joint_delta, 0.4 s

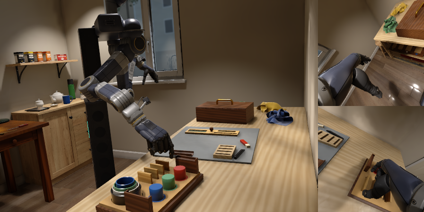R joints -23 -52 90 77 82 -55 -32, 47 -630 91, 15 13 -98, 61 -79 -1, 44, tips 15 6 125, 15 87 126, 6 43 74, -10 41 65, -21 40 58. L joints 39 7 6 141 19 -114 -18, 305 334 265, 0 0 -100, -97 -25 0, 96, tips 15 12 123, 21 -106 124, 4 -106 125, -13 -107 122, -28 -104 102. Torso joints 686. Base. Camera -220 -1501 432, 29 94 -18, 95 -31 -9

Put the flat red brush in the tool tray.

R504488505517502488515501t501500500i500500500m500500500r500499501l500499502 B500500500
